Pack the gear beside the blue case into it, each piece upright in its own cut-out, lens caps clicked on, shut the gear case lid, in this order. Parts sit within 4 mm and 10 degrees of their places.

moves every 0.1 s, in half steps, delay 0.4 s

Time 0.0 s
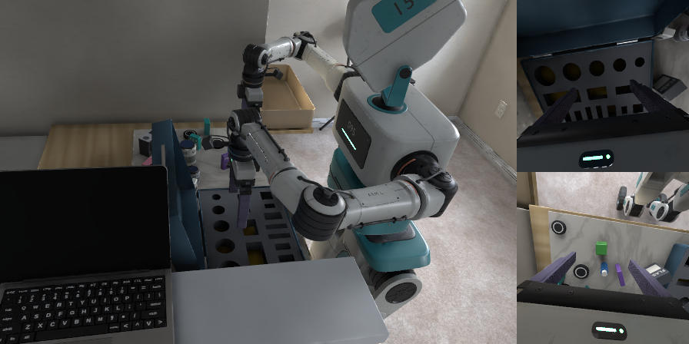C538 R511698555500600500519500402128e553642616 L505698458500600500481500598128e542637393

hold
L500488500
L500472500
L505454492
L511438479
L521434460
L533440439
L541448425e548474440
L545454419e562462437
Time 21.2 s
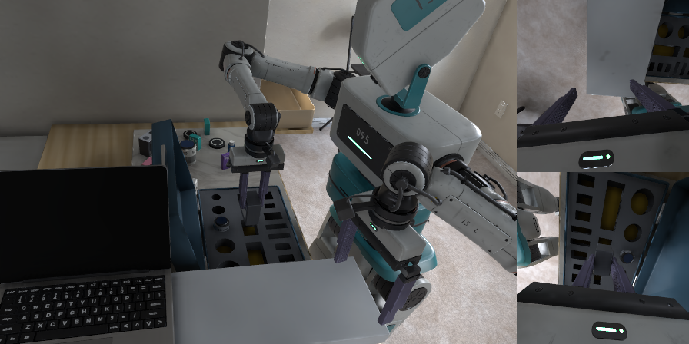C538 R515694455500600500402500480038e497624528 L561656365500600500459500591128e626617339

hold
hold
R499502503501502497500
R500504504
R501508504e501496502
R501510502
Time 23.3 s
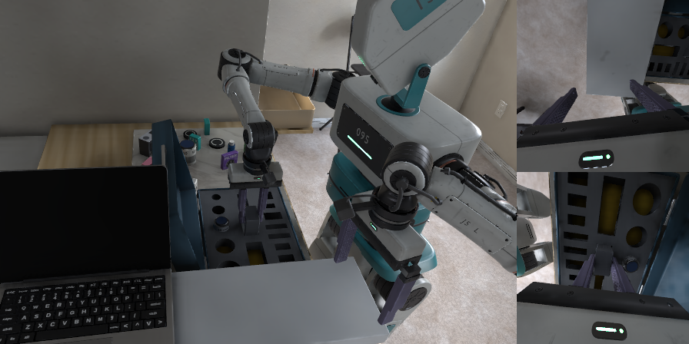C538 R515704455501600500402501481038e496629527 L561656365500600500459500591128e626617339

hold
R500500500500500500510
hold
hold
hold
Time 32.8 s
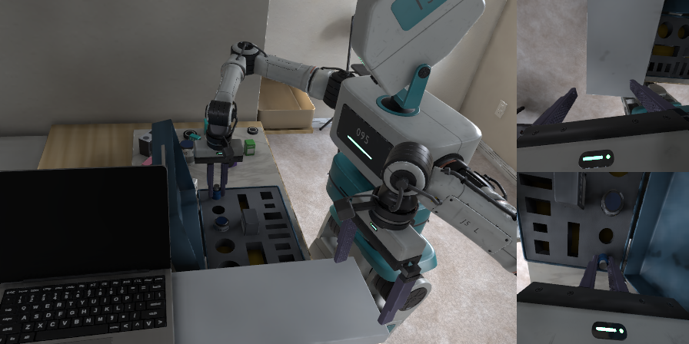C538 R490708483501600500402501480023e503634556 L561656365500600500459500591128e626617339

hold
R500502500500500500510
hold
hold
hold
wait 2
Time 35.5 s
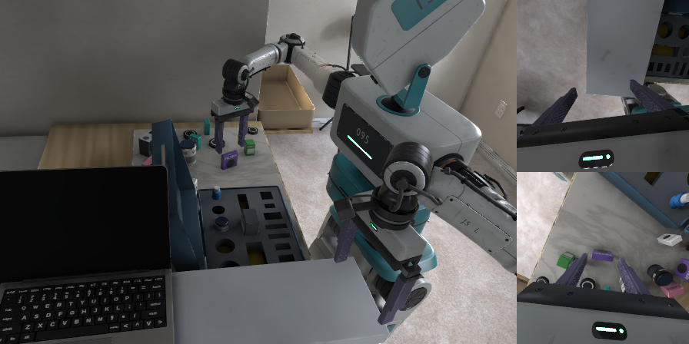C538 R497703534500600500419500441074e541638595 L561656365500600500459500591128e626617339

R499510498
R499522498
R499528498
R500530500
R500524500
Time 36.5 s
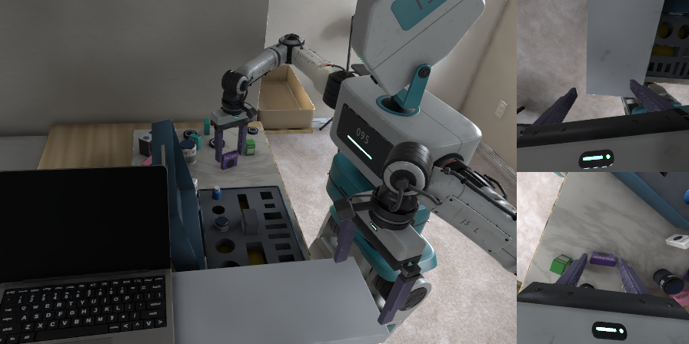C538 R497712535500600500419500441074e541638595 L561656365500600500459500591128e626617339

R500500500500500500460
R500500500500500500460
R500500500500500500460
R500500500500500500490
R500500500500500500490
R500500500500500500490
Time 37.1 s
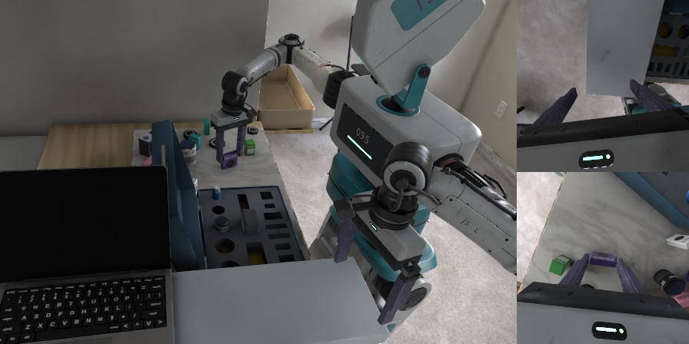C538 R497712535500600500419500441057e541638595 L561656365500600500459500591128e626617339

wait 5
R501484497
R502464495
R509450479500502500500
R520444461500506500500
R529450440500510500500
R535462423500514500500
R541474415499514498500e433480459 Le498500501
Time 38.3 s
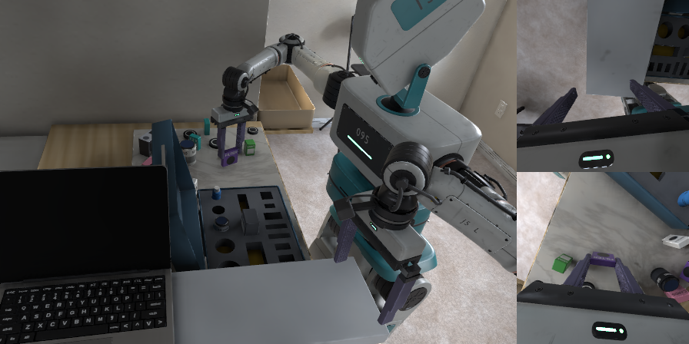C538 R498705533500600500419500442057e541638594 L561655365500600500459500591128e626617339

R542482412499514498500
R541488410500514500500
R543494409497514499500
R543496409497514499500
R544498411497514499500e437472410
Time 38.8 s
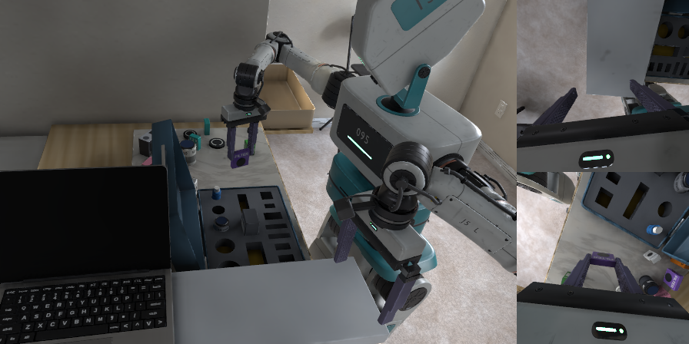C538 R508695512500600501412500452057e525633584 L561656365500600500459500591128e626617339

R544498411497514499500
R541496410497516499500
R541496410498516501500
R542496412498514501500
R538500420499512498500e480482399
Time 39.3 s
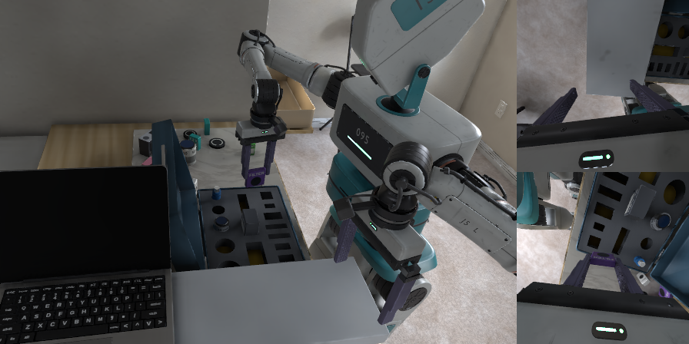C538 R518694490500600500407500463057e509628566 L561656365500600500459500591128e626617339

R533504428499512498500
R527510441498510501500
R522516456498506501500
R514520474498504501500
R506518487
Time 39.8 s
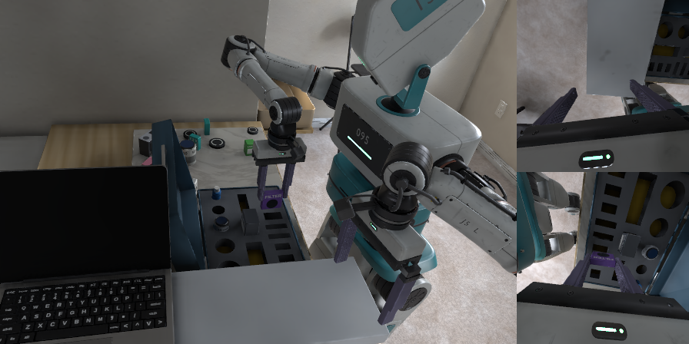C538 R530694464500600501403500477057e497621531 L561656365500600500459500591128e626617339

R500510496
hold
hold
R500500500
hold
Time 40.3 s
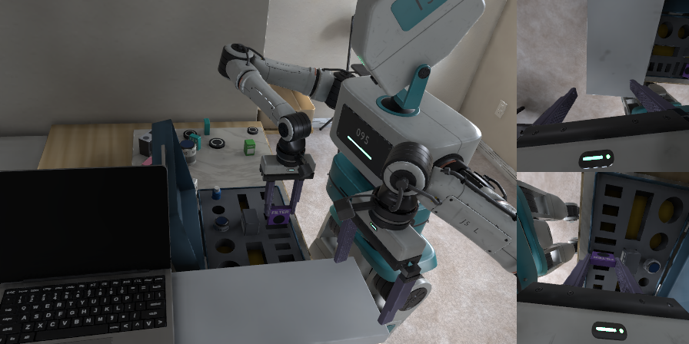C538 R534698457500600500402500480057e497623522 L561656365500600500459500591128e626617339

R500504500499500498500
R499506498
R497508499
R500510500
R500512500
R500512500
R500510500
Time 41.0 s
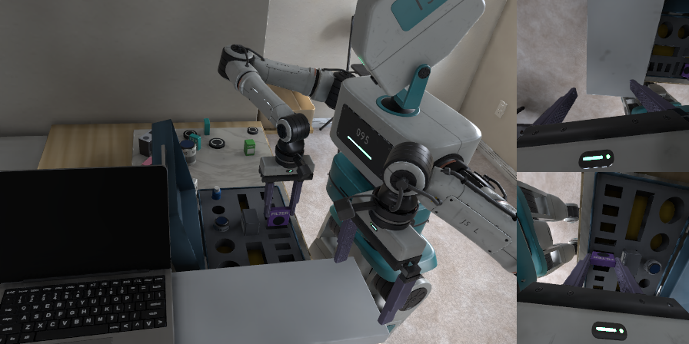C538 R533699457500600499402500480057e497624522 L561656365500600500459500591128e626617339

R500510500
R500510500
R500512500
R500512500
R500510500
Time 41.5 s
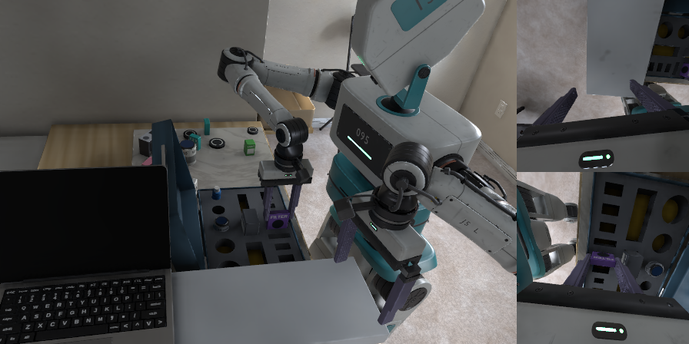C538 R533702457500600499402500480057e496625522 L561656365500600500459500591128e626617339

R500510500
R500512500
R500512500
R500510500
R500510500
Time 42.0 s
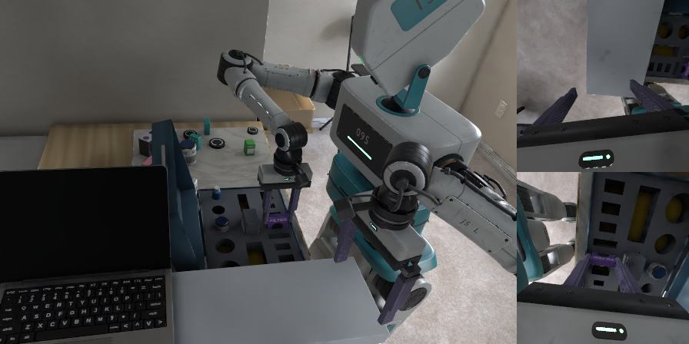C538 R533705457500600500402500480057e496627522 L561656365500600500459500591128e626617339

R500508500
R500504500
hold
hold
R500500500
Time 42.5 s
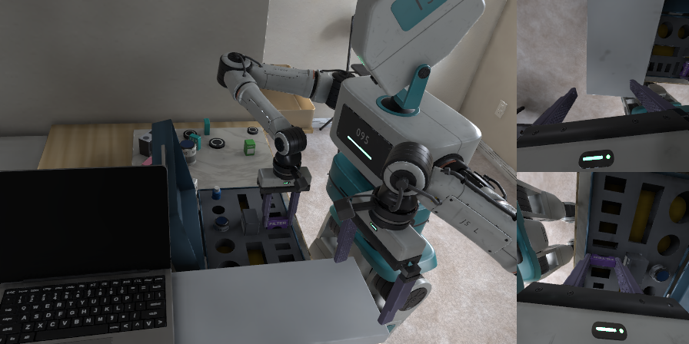C538 R533708457500600499402500480057e496629521 L561656365500600500459500591128e626617339

hold
hold
hold
R500500500500500500510
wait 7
R499482503
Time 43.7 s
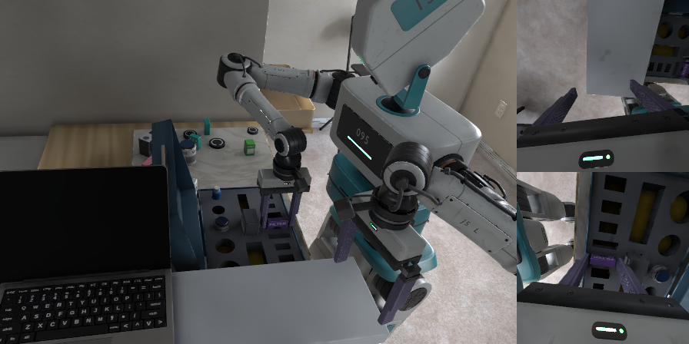C538 R533708457500600499402500480067e496629521 L561656365500600500459500591128e626617339

R498464507
R491446522
R481438541502498499500
R470446564502496499500
R462460582500494500500
R452476588500492500500
R442488585502492499500
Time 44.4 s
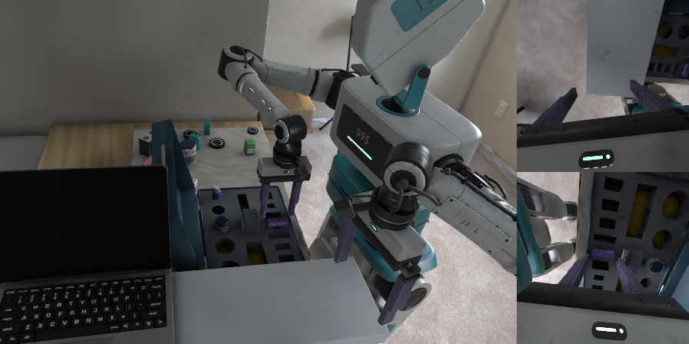C538 R532699460500600499402500480067e496625525 L561656365500600500459500591128e626617339

R432498576503492501500e537514595
R423506569503492501500e538514580
R414510562503492501500
R409514555502492499500
R407516549503492501500
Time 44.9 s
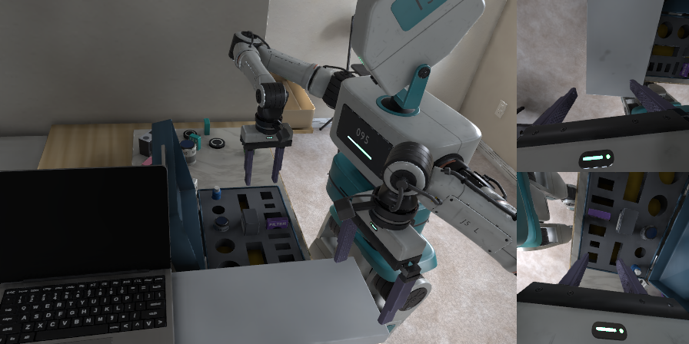C538 R519691482501600499404501474067e503625554 L561655365500600500459500591128e626617339

R406518545501492502500
R404518540501492502500
R403520538501492502500
R402522536501492502500
R404522535501492502500
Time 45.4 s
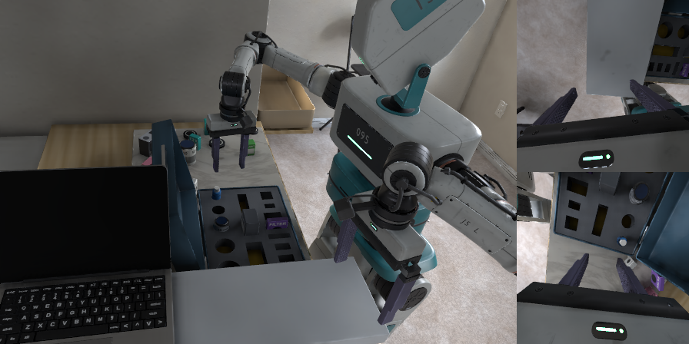C538 R492695499501600500406501466067e512631572 L561656365500600500459500591128e626617339

R410518533501492502500
R419516530501494502500e487500481
R430514524500494504500e487496481
R442512517
R461510510501498502500
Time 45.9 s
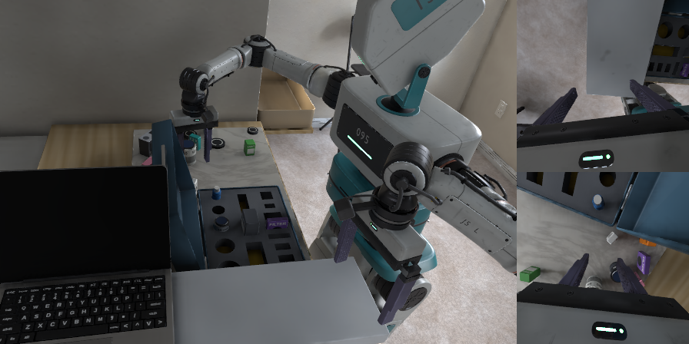C538 R466701510502600500409502459067e511633570 L561656365500600500459500591128e626617339

R477510506
R489506504
hold
hold
hold
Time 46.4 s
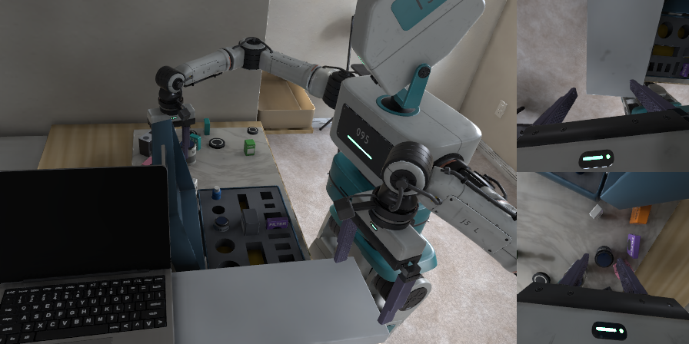C538 R453704515501600500410501456067e508633566 L561655365500600500459500591128e626617339

R499512498
R499524498498500501500
R500532500
R500534500
R500528500
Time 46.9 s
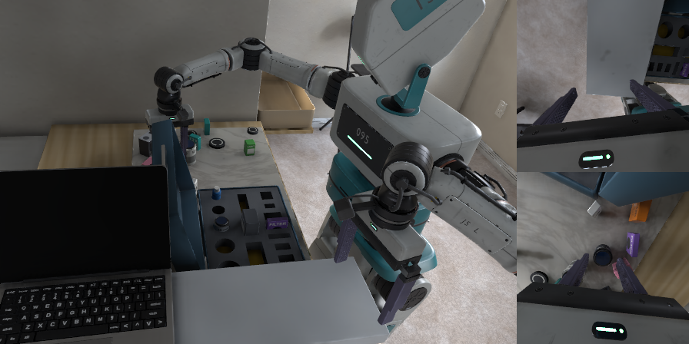C538 R452705515500600501410500456067e508634566 L561656365500600500459500591128e626617339

R500516500
R500508500
hold
hold
R500500500500500500460
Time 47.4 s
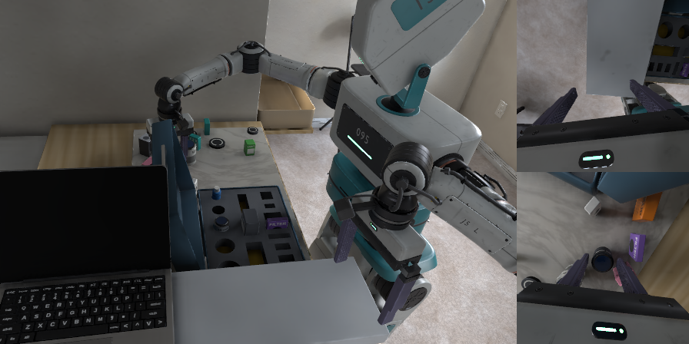C538 R452713515500600500410500456067e508637566 L561656365500600500459500591128e626617339

R500500500500500500460
R500500500500500500460
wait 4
R500500500500500500460
R500500500500500500490
R500500500500500500490
R500500500500500500490
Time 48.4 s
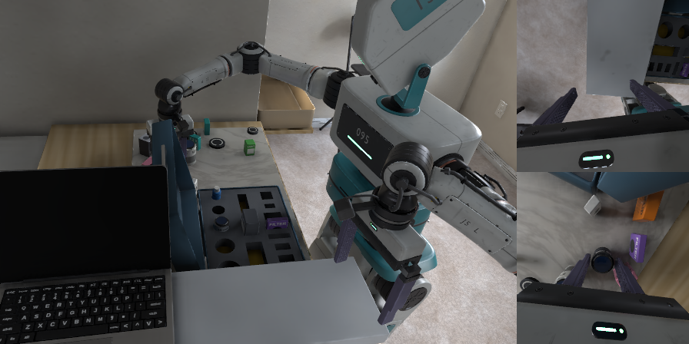C538 R453713515500600500410500456049e508637566 L561656365500600500459500591128e626617339

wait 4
R500480500
R501456497
R504432494
R509414490
R519404482
R529402474
R541412461e498464490
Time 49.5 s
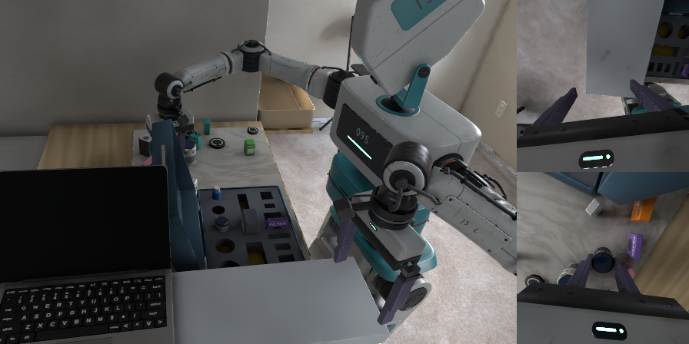C538 R453705515500600500410500456049e508634566 L561656365500600500459500591128e626617339

R554426450
R565444440
R571460433
R576480429
R577492427
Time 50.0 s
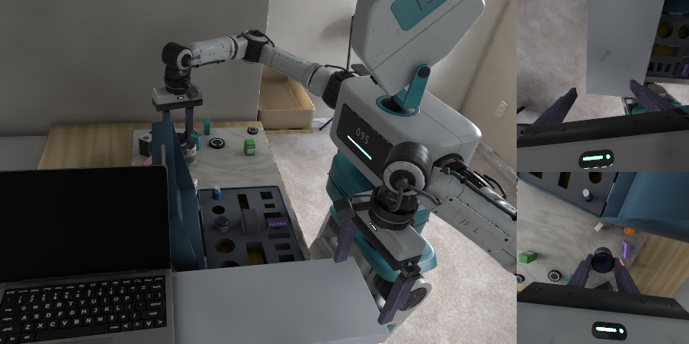C538 R462680506500600500410500456049e508626565 L561656365500600500459500591128e626617339

R576500423e484484461
R573504420500498500500e482480451
R565510416500492500500
R560516414499486498500
R550522409497484499500
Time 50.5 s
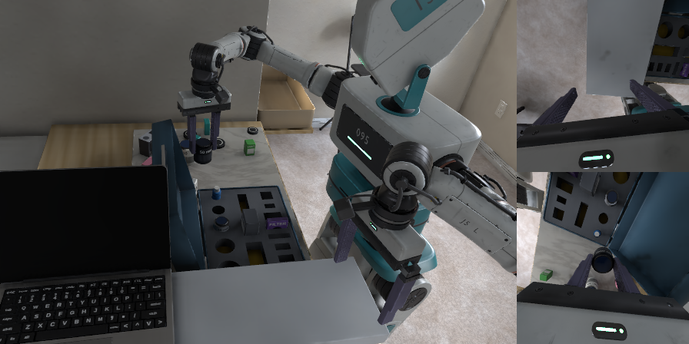C538 R483675486500600500410500456049e505621557 L561655365500600500459500591128e626617339

R537528405498486501500
R524538404500486500500
R512546406499484498500e489512408
R502548414497486499500
R499548423498488501500
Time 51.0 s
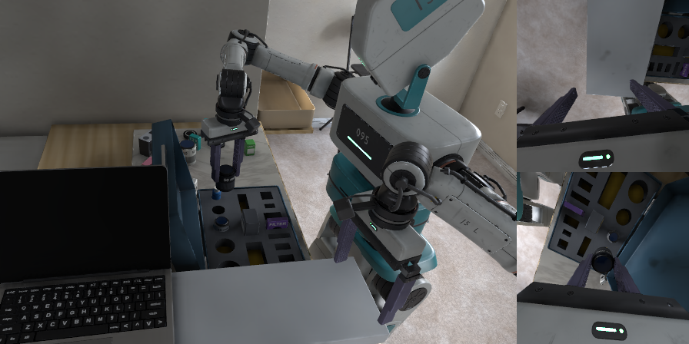C538 R497679464499600500415500447049e500620541 L561655365500600500459500591128e626617339

R497548441499488503500
R497544458498490501500
R497534475
R498524488
R499512496
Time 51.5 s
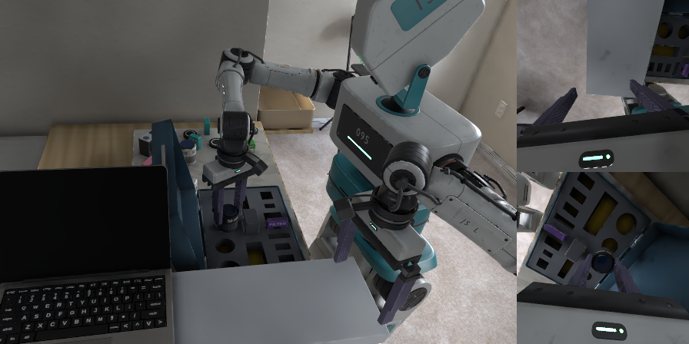C538 R500694439500600501423501436049e497625514 L561656365500600500459500591128e626617339

hold
hold
hold
R500500500
R500504500
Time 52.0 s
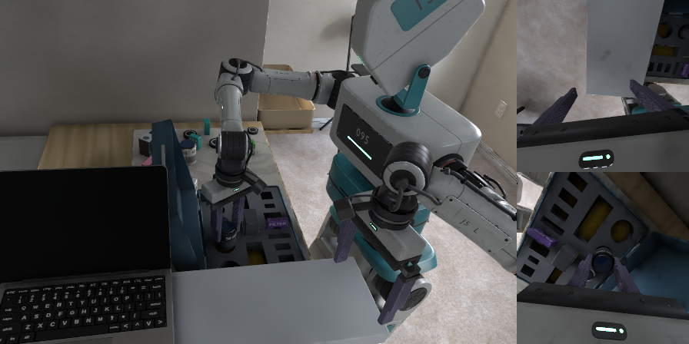C538 R499700436500600500425500434049e497628511 L561656365500600500459500591128e626617339

R500506500
R498508501
R498510501
R500510500
R500510500
R500510500
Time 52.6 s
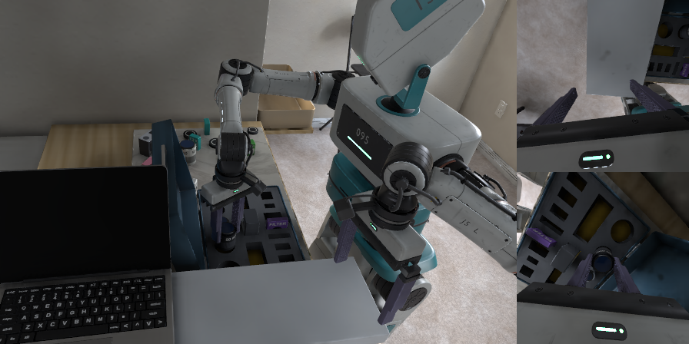C538 R499701436500600500425500434049e497629511 L561656365500600500459500591128e626617339

R500510500
R502510499
R502510499
R500510500
R500510500
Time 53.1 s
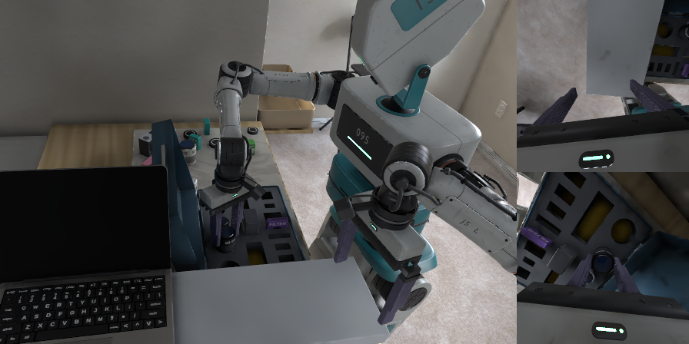C538 R499704436500600500425500434049e497631511 L561656365500600500459500591128e626617339

R500510500
R500510500
R500510500
R500510500
R500506500
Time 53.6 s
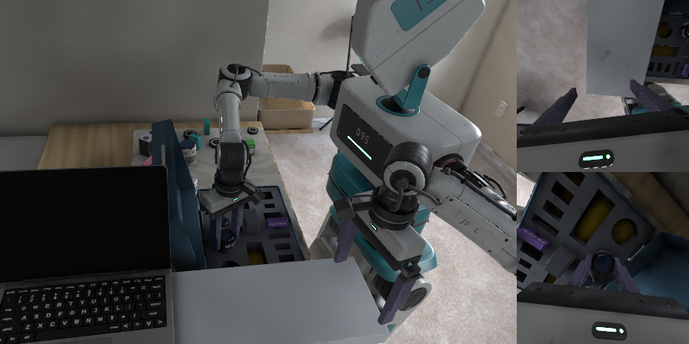C538 R499708436500600500425500434049e497632511 L561656365500600500459500591128e626617339

R500502500
hold
hold
R500500500500500500510
hold
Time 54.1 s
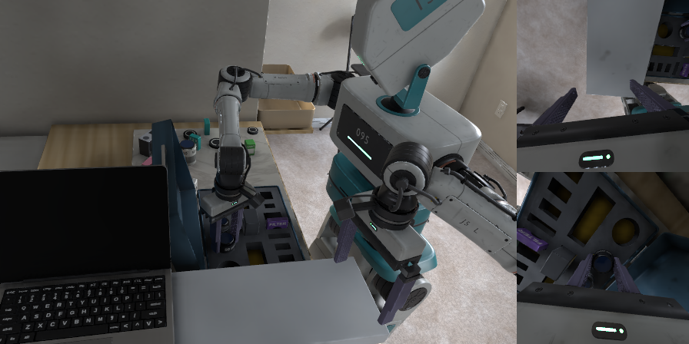C538 R499710436500600500425500434049e497633510 L561656365500600500459500591128e626617339

hold
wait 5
R499484503
R498464507
R495446521500508500500
R490434536501516502473
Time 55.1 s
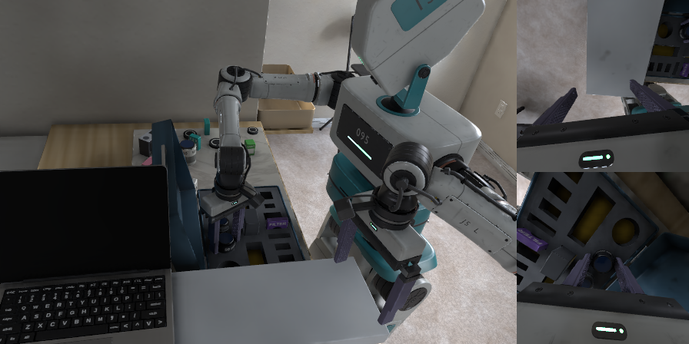C538 R499710436500600500425500434059e497634510 L561656365500600500459500591128e626617339

R485430552500526500500
R482432566502532499500
R479438576502534499500e506464573
R479446580502534499500
R478452585500534500500
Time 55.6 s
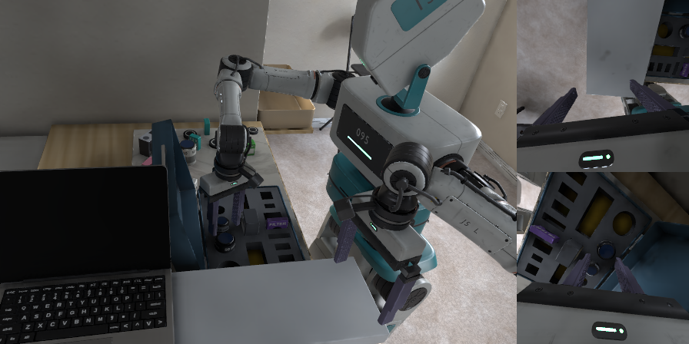C538 R497695443499600500418499443059e496626519 L561656365500600500459500591128e626617339

R475454588500534500500
R475458588502534499500
R473464589502534499500
R469474590502534499500
R467486589502532499500
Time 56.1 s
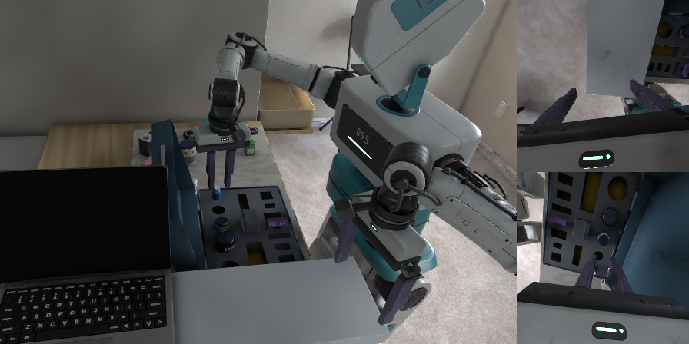C538 R492681464499600499405499470032e498620536 L561656365500600500459500591128e626617339

R463508580502530499500e526510559
R462532565500530500500
R463558539500524500500
R468580516502516499500
R473584502
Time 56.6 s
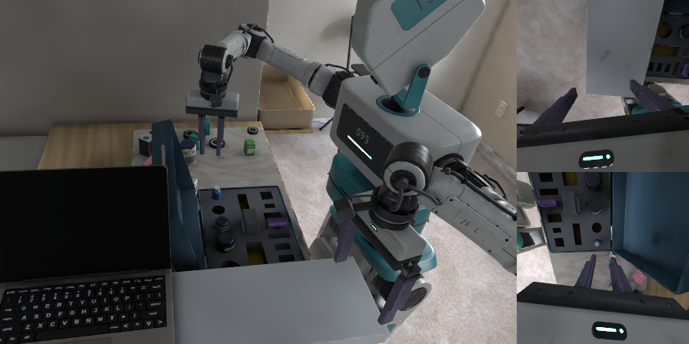C538 R482675490500600500400500505032e507621560 L561656365500600500459500591128e626617339

R478578498501502502500
R482566498
R487552499
R490538497
R495526498
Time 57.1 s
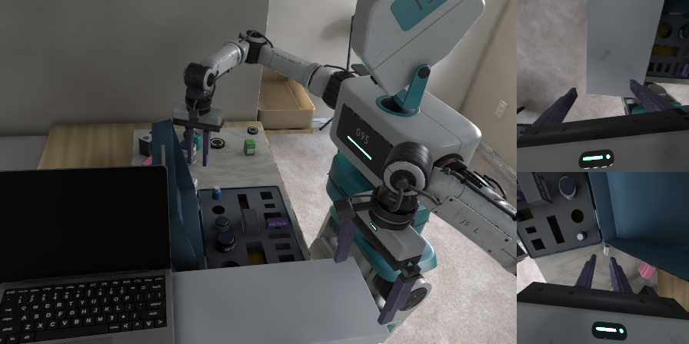C538 R474694495500600500402500518032e507629563 L561656365500600500459500591128e626617339

R498512501
hold
hold
hold
R502514499e499496498
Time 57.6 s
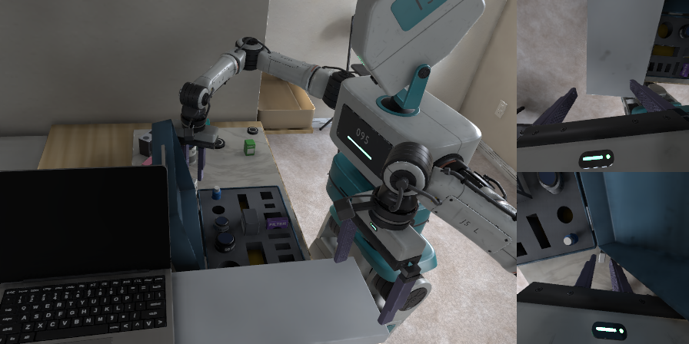C538 R472704495500600500402500518032e506632562 L561656365500600500459500591128e626617339

R502526499500498500500
R502532499
R502534499
R500528500
R500518500
R500510500
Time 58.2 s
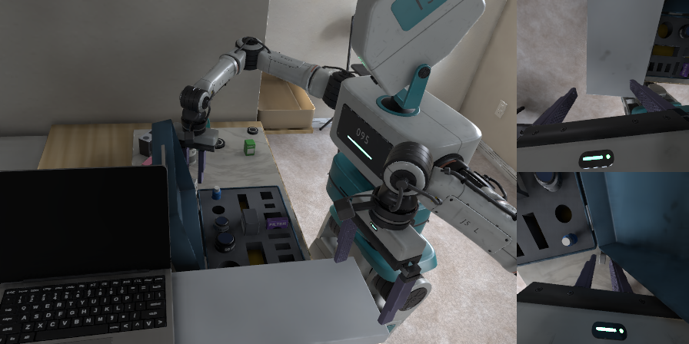C538 R472707495500600500402500517032e506632562 L561655365500600500459500591128e626617339

hold
hold
R500498500500500500468
hold
hold
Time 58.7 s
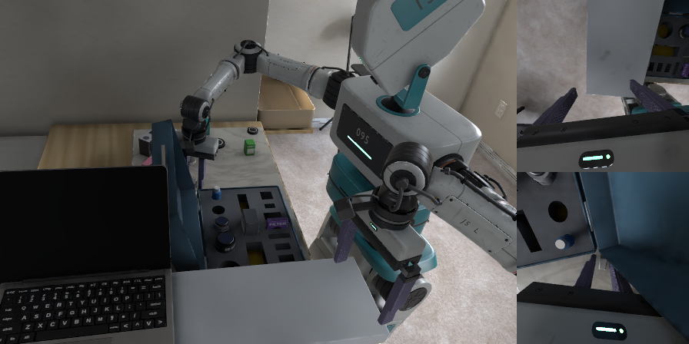C538 R472713495500600500401500517032e505634561 L561656365500600500459500591128e626617339

hold
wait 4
R500482500
R500458500
R500434500
R504420499499502498500
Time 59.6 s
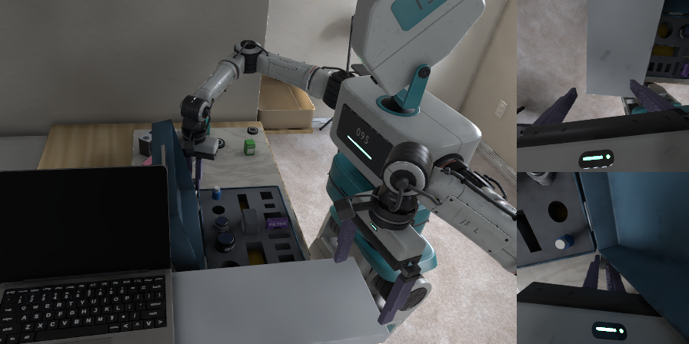C538 R472713495500600500401500517015e505634561 L561656365500600500459500591128e626617339

R521428494499512498500
R537446491500522500500
R548464486502530499500
R555476482501534497500
R561486480499536498500e502486499
